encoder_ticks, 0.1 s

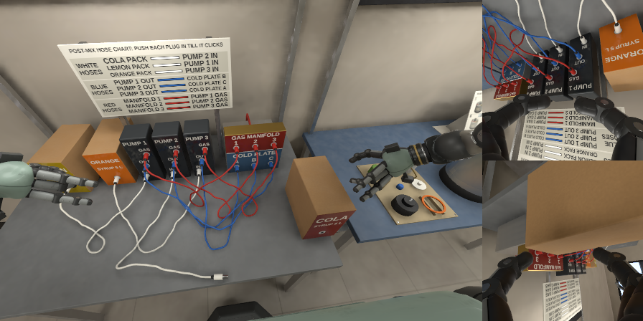R joints 110 91 -120 97 -52 37 -48, 486 -430 242, 32 65 -69, -89 45 2, 72, tips 0 -46 144, 23 102 129, 0 44 145, -23 103 129. L joints 119 99 -107 123 -60 9 -7, 491 390 333, 54 -39 -75, 58 82 0, 25, tips 0 22 129, 23 -102 129, 0 -21 131, -23 -103 129. Torso joints 813. Base. Camera 131 -10 738, 66 -9 -74, -13 -99 0
3300,3084,681,3146,1462,2469,1501,72,0,-46,144,23,102,129,0,44,145,-23,103,129,3402,3178,825,3444,1361,2153,1969,25,0,22,129,23,-102,129,0,-21,131,-23,-103,129,813,0,0,2048

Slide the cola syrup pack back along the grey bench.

3241,3006,643,3029,1483,2584,1375,74,0,-46,144,23,103,129,0,45,146,-23,103,129,3402,3178,825,3444,1361,2153,1969,25,0,23,129,23,-102,129,0,-21,131,-23,-102,129,813,0,0,2048
